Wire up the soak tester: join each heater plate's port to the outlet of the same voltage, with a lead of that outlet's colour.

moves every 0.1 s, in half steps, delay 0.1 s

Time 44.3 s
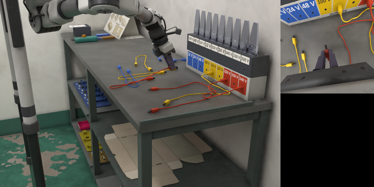C521 R531605602538591517540501408013e469521517

R586502417e486520478
R584506417499502498500e493526484
R586506417499502498500e500532489
R586506417e504534494
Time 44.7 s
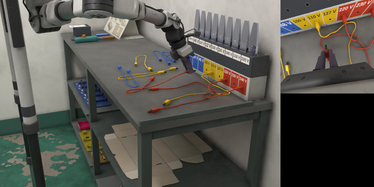C521 R549605584539590517539501408013e466525512

R585506419501502497500e509532500
R584510428e517536510
R580516439499502498500e526538519
R565524465
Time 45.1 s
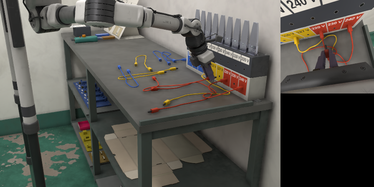C521 R568607567540590518538501408013e468533512

R549528492499502498500
R534520507
R524508509
R514502507
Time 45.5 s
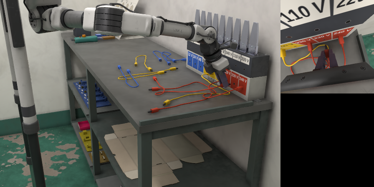C521 R579612563541590517537501407013e474540518

R509500505
hold
hold
hold
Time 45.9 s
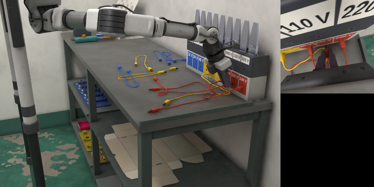C521 R581612564541590517537500407013e475541520

R504498500
R511498504
R511498506
R512500508
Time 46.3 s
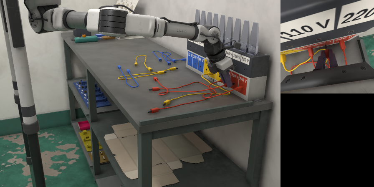C521 R583612564541590517537500407013e476541520

R514500507
R518498507
R522498510
R522498510
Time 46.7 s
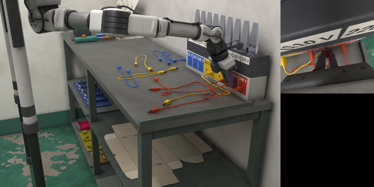C521 R585612565540590516537501407013e478542523

R527500512
R527500512502500495500
R524500509
hold
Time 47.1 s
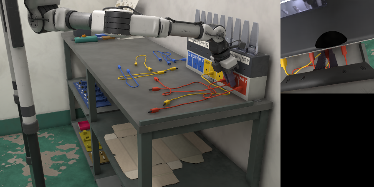C521 R586612566538591516538501407013e480543526

hold
R511500504e498492496
R500500500
R497500499
hold
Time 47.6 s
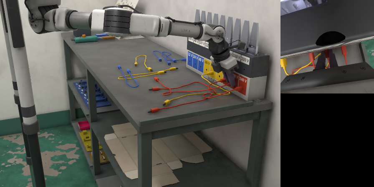C521 R586612566539590517538500407013e479542525

hold
R498498501502500499515
hold
hold
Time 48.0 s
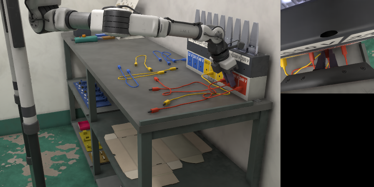C521 R586612566541590517537501407013e479542524

hold
hold
hold
R498498501
R486480497
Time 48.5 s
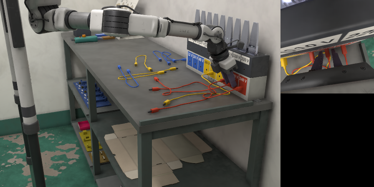C521 R586612566541590517537501407028e478542524

R471462499
R450458524498500501500
R433466556498498501500e479448481
R428480584e486450493
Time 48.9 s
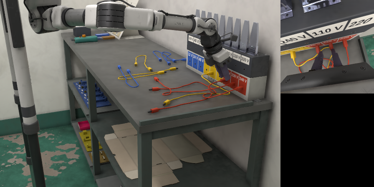C521 R577604569541590517537500407028e475537519

R429494597e500460509
R429500603499500503500e509470520
R428500606e515472529
R428500606501498502500e516474532
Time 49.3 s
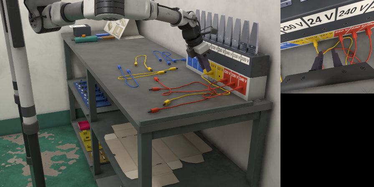C521 R562603590540590516538500407028e474527520

R429500603501498502500e519474538
R429502603e524482544
R428500606e526486550
R428500606501498502500e527486556
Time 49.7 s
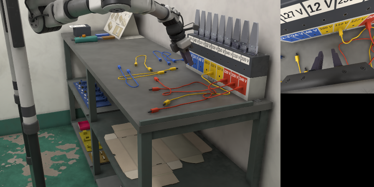C521 R547603613540590517538500408028e478522528

R430500605
R432500600
R438504593e527500567
R458514573e523504558
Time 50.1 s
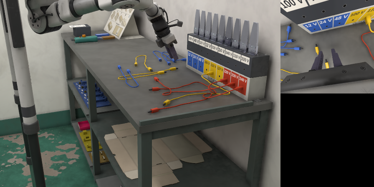C521 R532603635539591517539500408028e484520541

R478522549e518514542
R498522525499500503500e512512527
R508514509e506510515
R508506503
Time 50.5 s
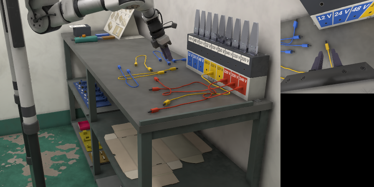C521 R528607644538591516539500408028e488522551

hold
hold
hold
R508528503
R517554508500498500500
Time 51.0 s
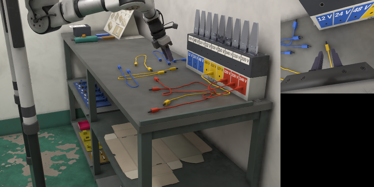C521 R529607644538591516539500408028e488523551

R522560510e513536520
R519550509
R511532506501500497500
R505518502
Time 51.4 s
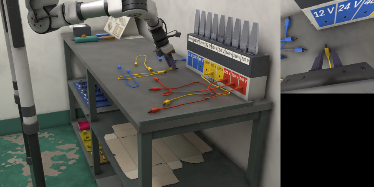C521 R533619646538591517540500408028e491530555

hold
hold
R502504499500500500472
hold
hold
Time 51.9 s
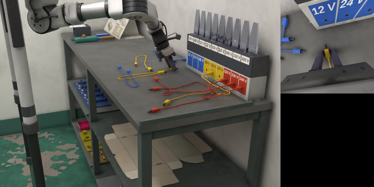C521 R533620647539591517540500408028e491532555

hold
hold
hold
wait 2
R497480499
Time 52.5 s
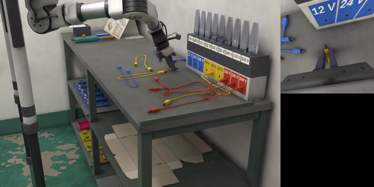C521 R533620647539591517540500408013e491532555

R495456493
R497430477e483452472
R506422458500502500500e475442458
R529444433
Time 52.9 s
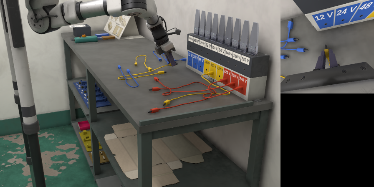C521 R533612644539591517540500408013e489527552

R552478410500502500500
R564500398e474504431
R565508399501502497500e474504441
R565514408e478512451
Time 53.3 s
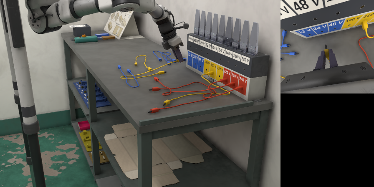C521 R542605627539591517539501408013e484523538

R564520422e490526467
R556528454499502498500e501528488
R546532484e514530511
R535522504e514522518
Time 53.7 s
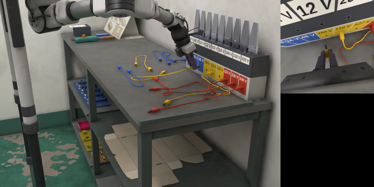C521 R555609610540590517538501407013e481527531

R524508509e512514519
R514500507e507508510
R509498505e502500505
hold
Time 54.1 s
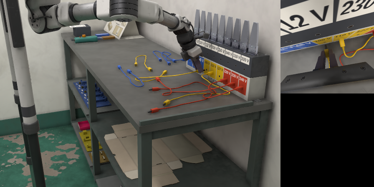C521 R561612612541590516537500407013e484531534

hold
R500500500
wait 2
R503500501
R508500503501500502500
